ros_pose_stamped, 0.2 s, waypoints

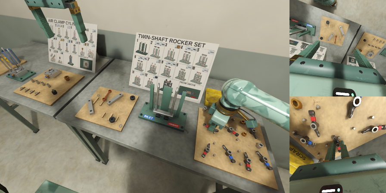R 495 -182 38, -1 -1 -100, -91 41 0, 16. L 455 356 376, 0 0 -100, 0 100 0, 110. Base. Camera 144 22 522, 66 19 -72, 27 -96 0
right_pose: {position: {x: 0.4955, y: -0.1818, z: 0.0380}, orientation: {x: 0.541, y: -0.841, z: 0.001, w: 0.006}}
right_gripper: {position: 0.0164}
left_pose: {position: {x: 0.4548, y: 0.3557, z: 0.3762}, orientation: {x: 0.001, y: -1.000, z: 0.000, w: 0.000}}
left_gripper: {position: 0.1100}
base: {forward: 0.0000, left: 0.0000, turn_left: 0.000}

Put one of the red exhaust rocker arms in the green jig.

right_pose: {position: {x: 0.4949, y: -0.1738, z: 0.0886}, orientation: {x: 0.542, y: -0.841, z: 0.002, w: 0.005}}
right_gripper: {position: 0.0100}
left_pose: {position: {x: 0.4594, y: 0.3170, z: 0.3639}, orientation: {x: -0.090, y: -0.992, z: 0.054, w: -0.076}}
base: {forward: 0.0001, left: 0.0006, turn_left: 0.000}
